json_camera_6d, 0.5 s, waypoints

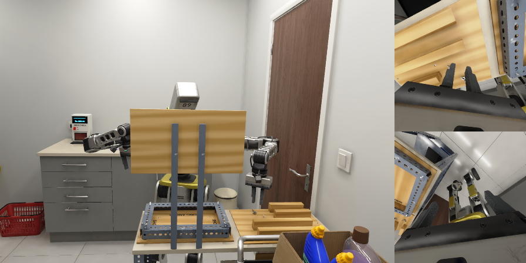R -334 192 1375, 16 96 24, -82 -1 58, 110. L 276 318 1196, -3 98 17, -87 -11 48, 24. Base. Camera 631, 3 -98 -17
{"right": {"position": [-0.334, 0.192, 1.375], "rotation": [-0.555, 0.289, -0.780, -0.817, -0.012, 0.577], "gripper": 0.110}, "left": {"position": [0.276, 0.318, 1.196], "rotation": [-0.491, 0.135, -0.860, -0.870, -0.109, 0.480], "gripper": 0.024}, "base": [0.000, 0.000, 0.000]}

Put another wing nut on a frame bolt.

{"right": {"position": [-0.334, 0.192, 1.375], "rotation": [-0.555, 0.288, -0.780, -0.817, -0.013, 0.577], "gripper": 0.110}, "left": {"position": [0.320, 0.319, 1.228], "rotation": [0.136, 0.172, -0.976, -0.990, -0.003, -0.139], "gripper": 0.024}, "base": [0.000, 0.000, 0.000]}
